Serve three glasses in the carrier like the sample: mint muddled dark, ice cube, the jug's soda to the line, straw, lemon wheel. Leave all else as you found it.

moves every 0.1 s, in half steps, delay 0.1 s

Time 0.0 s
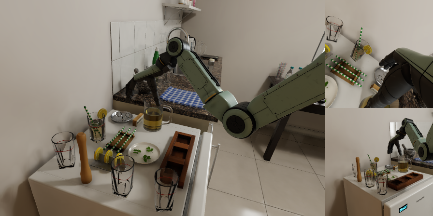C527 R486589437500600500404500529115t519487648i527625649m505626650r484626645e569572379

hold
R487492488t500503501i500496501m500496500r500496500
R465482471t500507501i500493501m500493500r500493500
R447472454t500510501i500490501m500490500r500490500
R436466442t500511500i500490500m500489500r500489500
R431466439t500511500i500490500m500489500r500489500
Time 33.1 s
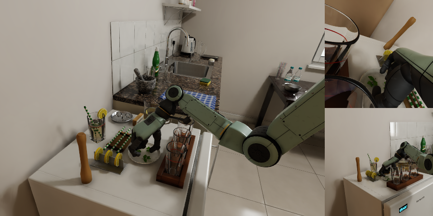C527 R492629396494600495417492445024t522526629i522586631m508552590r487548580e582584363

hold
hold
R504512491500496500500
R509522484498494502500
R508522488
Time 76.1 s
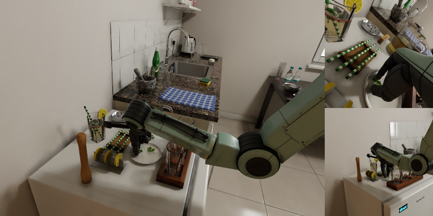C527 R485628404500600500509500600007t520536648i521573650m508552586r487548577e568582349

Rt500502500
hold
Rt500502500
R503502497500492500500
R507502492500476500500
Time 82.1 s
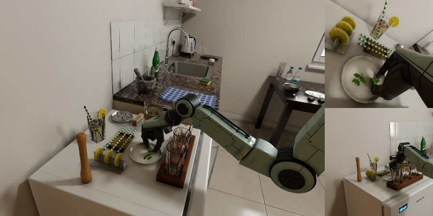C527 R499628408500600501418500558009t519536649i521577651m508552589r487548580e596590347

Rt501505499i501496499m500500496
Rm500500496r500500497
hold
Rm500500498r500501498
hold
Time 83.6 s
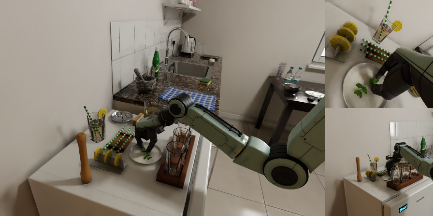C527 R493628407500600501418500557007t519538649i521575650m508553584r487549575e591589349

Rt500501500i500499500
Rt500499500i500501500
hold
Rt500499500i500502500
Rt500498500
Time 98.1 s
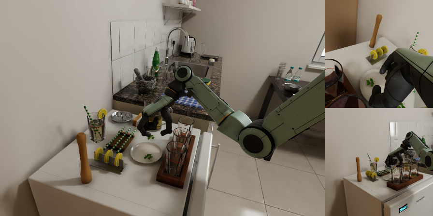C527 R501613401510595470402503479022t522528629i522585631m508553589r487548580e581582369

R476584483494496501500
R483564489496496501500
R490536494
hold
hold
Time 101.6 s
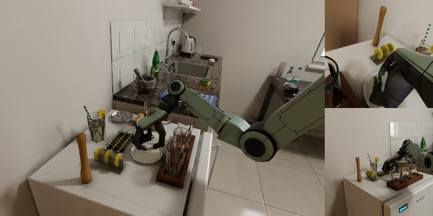C527 R497620396509594466402502480013t523533629i524577631m508554578r487550569e581582366

R531414501510516500500
R543428501514522499500
R551442501516528499500
R560454501518532498500
R566470500520534498500
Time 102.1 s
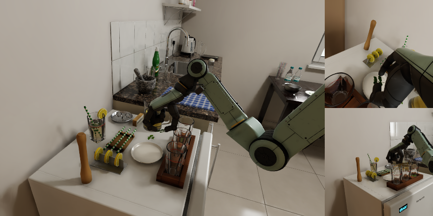C527 R508600397502598478400503501013t523533629i524577631m508554578r487550569e587586361

R567490500522536497500
R566508502522536497500
R558520502520532498500
R548526502518526498500
R527518502
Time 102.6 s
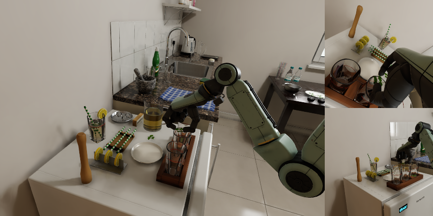C527 R525600398499600497406500534013t523533629i524577631m508554578r487550569e603591345

hold
hold
R498502500
hold
Ri500495499
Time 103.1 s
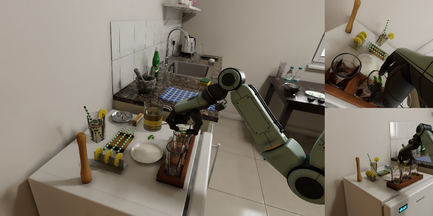C527 R527602399500600500407500536013t523533629i524577631m508554578r487550569e607591340

Rt499502499i500496499m500500501r500500501
Rt499499499i499501499m500499505r500499505
Rt499495501i499506499m500500507r500498508
Rt499494501i499508499m500500507r500498508
Rt499495500i499507500m500500507r500499506
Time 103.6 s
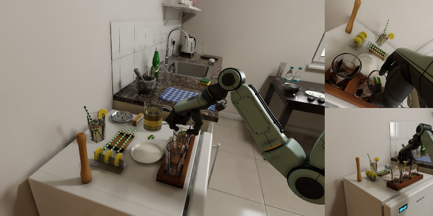C527 R527602399500600500407500536017t522531629i523580630m508553584r487549576e607591340

Rt500498499i500503500
Rt500500499
hold
hold
hold
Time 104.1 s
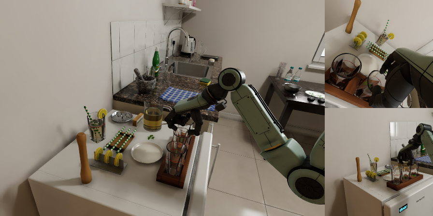C527 R527602399500600500407500536022t522528629i523585630m508553589r487548580e607591340

hold
R500500500500502500500
R497496505500510502500
R492490510501522504500
R487492515501534504500
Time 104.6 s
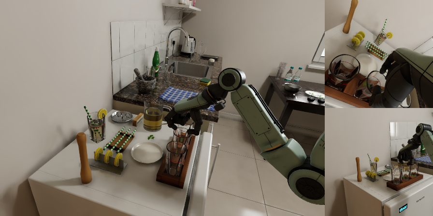C527 R526601400499600500409499542022t522528629i523585630m508553589r487548580e607591340

R482496518501542506500
R480498521501544506500
R482498520501546506500
R482500520502546508500
R482500520502546508500
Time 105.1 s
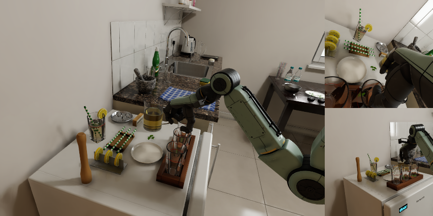C527 R521600405494600502433495574022t522528629i523585630m508553589r487548580e606591340

R482502520500546508500
R482504520499546506500
R480504521501546506500
R480506519501544506500
R480508519501544506500
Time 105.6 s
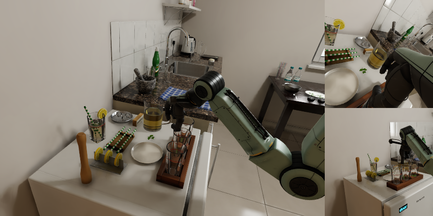C527 R516601411489599506473491596022t522528629i523585630m508553589r487548580e600591343

R482508520501546506500
R482510520502546508500
R480512521500546508500
R480514519499546506500
R480512521501546506500
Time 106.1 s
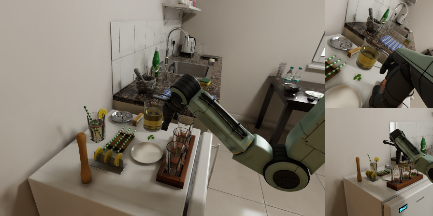C527 R510604417486598512517491598022t522528629i523585630m508553589r487548580e589589347

R480512519501546506500
R482514518499546506500
R482516520499544506500
R480518521499544506500
R480526521499546506500
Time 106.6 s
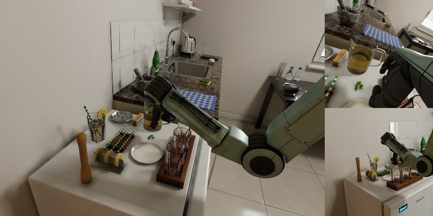C527 R505608423486597518558493581022t522528629i523585630m508553589r487548580e575584352

R480538521499546506500
R482556518499542506500
R485572516501536506500
R488574513501528504500
R492564508499518504500
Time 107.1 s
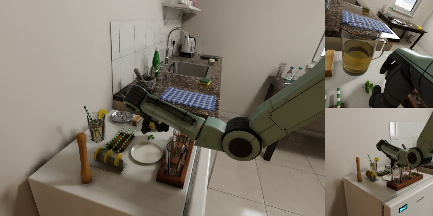C527 R500623428490597523585496552022t522528629i523585630m508553589r487548580e561576359

R497544503498510502500
R500520500
hold
hold
R496510509
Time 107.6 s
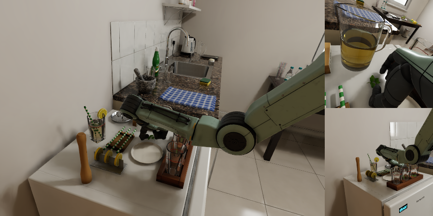C527 R499631429490597524588498547022t522528629i523585630m508553589r487548580e557573361

R492520518
R493518514500502500500
R497512505
R500506500
hold
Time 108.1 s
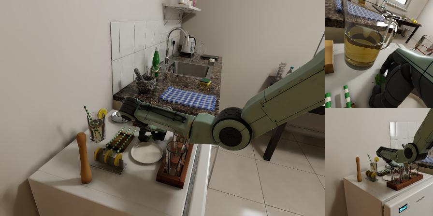C527 R498635431490597524589498546022t522528628i523585630m508553589r487548580e555571363

hold
hold
R500504500t500501500i500499500
Rt500505500i500495500
hold
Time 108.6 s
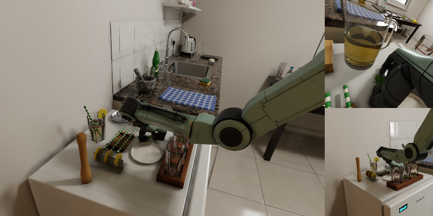C527 R498635431490597524589498546021t522528628i523585630m508553589r487548580e555571363

Ri500495501
Ri501496501
Rt500497501i500499500
Rt500500499i500498499m500500498r500500498
R500496500t500501499i500498498m500500496r500500496
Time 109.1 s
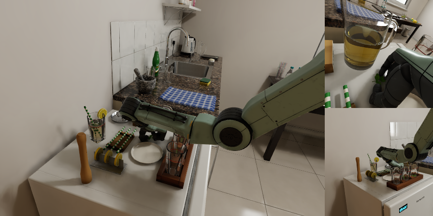C527 R498635431490597524589498546016t522531628i523579631m508553589r487548580e555571363

R500488500t500503500i500496499
R500478498500498500500i500497499m500500496r500500496
R503470495500496500500t500501500i500498500m500500496r500500497
R508460482500486498500m500500496r500501497
R514450468499474496500t500501499m500500498
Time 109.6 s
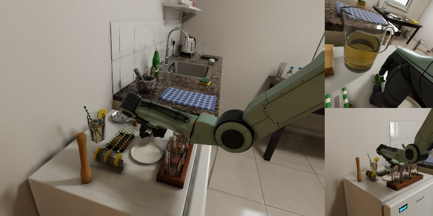C527 R498629430490597523587498548015t522532629i523578630m508553583r487548574e556572362

R518442461499468494500
R519438457498466492500t500503499i500497499r500501499
R520436453498464492500t500504499m500500499
R520436451496460493500i500496499m500500498r500501498
R520444451496460493500i501496499m500500497
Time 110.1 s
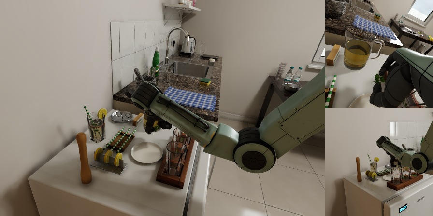C527 R503613418488598518567495574014t522532629i523579630m508553581r487550572e569581353

R522454450496460491500r500501498
R522462450496460491500
R520470451496460493500
R520478451496460493500
R520486451496460493500
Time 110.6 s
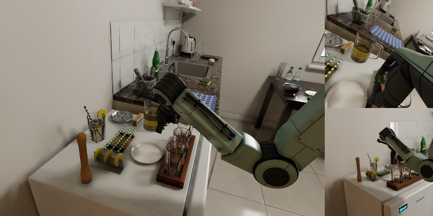C527 R509601404490599510534494594014t522532629i524578631m508553579r487551570e580586346

R520490451496460493500
R520494453496460493500
R520498451496460493500
R520500451496460493500
R520500451496460493500
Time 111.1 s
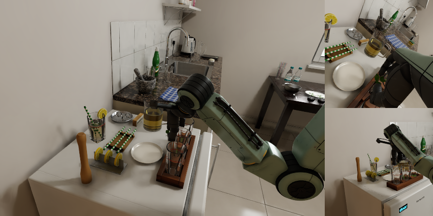C527 R515599390495600504495495600014t522532629i524578631m508553579r487551570e593590341

R520500451496460493500
R519506455497464495500t501504498
R516514460495468495500t501503498i500497499
R510512473495478497500
Rt500502499i500497499m500500501r500499501
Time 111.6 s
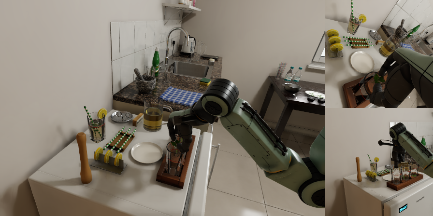C527 R520601378500600500462500592011t523534628i524576630m508553579r487551570e606591338

Rm500500502r500499502
Rt499499501i500501501m500500506r500498505
Rm500500510r500498509
Rt500501501m500500508r500499507
Rm500500505r500500505
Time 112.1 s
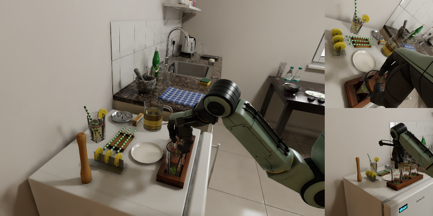C527 R521601377500600500460500592011t522534628i524576631m508553586r487548577e607591337

Rt500502500
Rt500501500i500501500
R500490498t500496500i499504500
R500474498t500492502i499508500
R500466500t500492501
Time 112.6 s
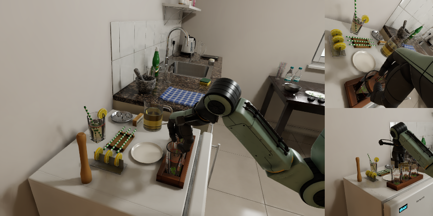C527 R521600377500600500460500592012t522534629i523579631m508553589r487549580e607591337

R500468500t500496500
R500478500
Rt500500499
hold
hold
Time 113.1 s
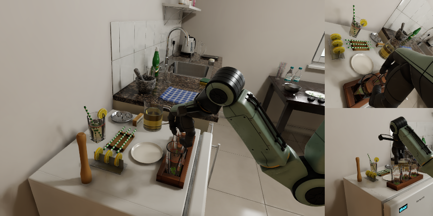C527 R521594377500600500460500592021t522528629i523585631m508553589r487549580e602591338

hold
Rt500497505i500505507m499500506
Rt500485516i501519517m498504527
Rt500471519i505532518m498531551
Rt501469514i508533510m501560553
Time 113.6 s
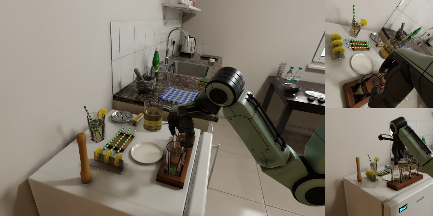C527 R521594377500600500460500592036t522520640i523597644m506553606r487549580e602591338

Rt499474505i506521502m502568533
Rt497486500i504508500m501540510
Rt497493499i501502500m501521500
Rt498497499i501500500
hold
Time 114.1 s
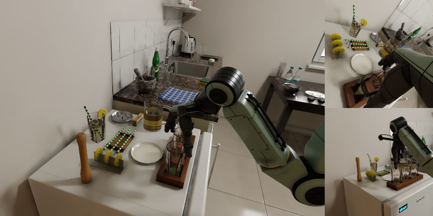C527 R521594377500600500460500592115t520488648i530625649m508622650r487549580e602591338

R494498499500498500500t500503501i500497501m500497500
R472490496500492500500t500507501i500493501m500493500
R453482492500488500500t500510501i500490501m500490500
R443480490502486500500t500511500i500489499m500489499
R438478489500484500500t500510500i500491500m500489500
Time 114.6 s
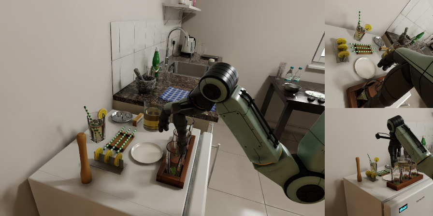C527 R514591376500600500455500589101t520496649i530616651m508617650r487549580e597590339

R440478489500482500500t499511500i500491500m500489500
R441478490500482500500t500511500i500490500m500489500
R441480490500484500500t500512500i500490500m500489500
R440480489500484502500t500510500i500490500m500489500
R440482489500484502500t500510500i500490500m500489500
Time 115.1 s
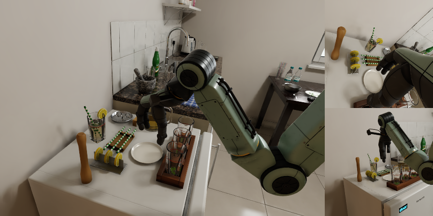C527 R497586373501600501441500581068t520512649i530601650m508600650r487549580e581587341

R440484489498484500500t500509500i500489500m500495500
R438484489498482500500t500507500i500495500m500495500
R438486489500482502500t500502500i500496500m500497500
R438488489500484502500t500498500m500499500
R438488489500484502500t500504499i500495499m500497499r500500499
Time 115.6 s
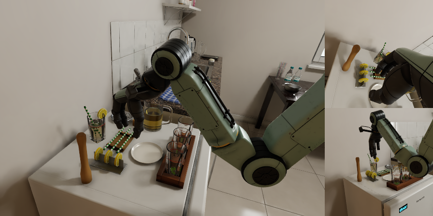C527 R479581370501600500428500570048t520522649i530590650m508590650r487549580e568582343

R438488489500482502500t500501500i500499500m500499500r500499500
R438492489498482502500t500504500i500498500m500497500r500500499
R436494489498484502500t500499500i500502500m500500501r500500501
R436494489500484502500
R438494489500482502500t500499500m500501500
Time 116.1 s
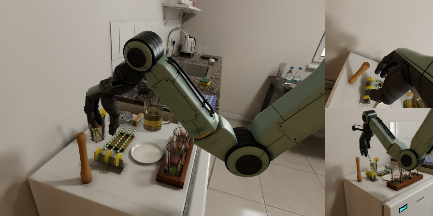C527 R462579367501600500418500557044t520524649i530587650m508588650r487549580e557576344

R440494489500482502500
R443496490500486502500r500500499
R453498492500488500500
R475498497
R494498499498498502500
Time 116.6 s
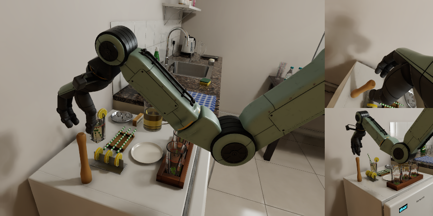C527 R447578364501600501411501545046t520523649i530589650m508589650r487549580e547569345

hold
hold
R502516502
R502532500
R502538500
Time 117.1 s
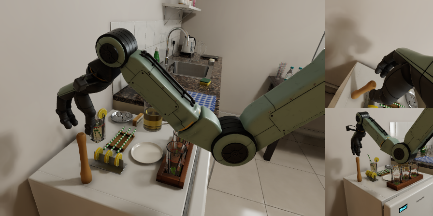C527 R447580364500600500411500545046t520523649i530589650m508589650r487549579e547569345

R500538500
R502540500
R500536500
R500522500
hold
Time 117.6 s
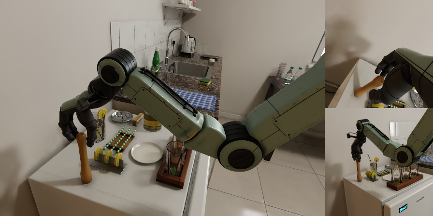C527 R447590364500600500411500545046t520523649i530589650m508589650r487549579e551572345

hold
hold
Rt500502500i500499500m500498500
Rt500505500i500496500m500495500
Rt500505500m500495500
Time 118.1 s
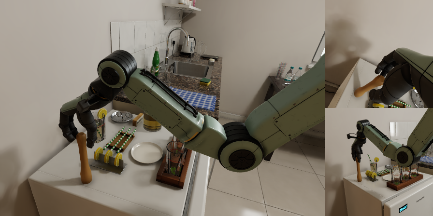C527 R447590364500600500411500545045t520524649i530588650m508588650r487549579e552573344

Rt500505500i500496500m500495500
Rt500504500i500496500m500495500
Rt500504500i500496500m500495500
Rt500504500i500496500m500495500
Rt500504500i500496500m500495500
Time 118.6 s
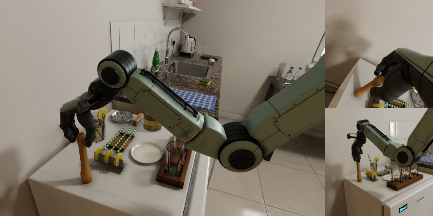C527 R447590364500600500411500545030t520531649i530582650m508580650r487549579e552573344

Rt500504500i500496500m500495500
Rt500504500i500496500m500495500
Rt499504500i500496500m500494500
Rt499504500i500496500m500498500
Rt499500499i500496500m500500499
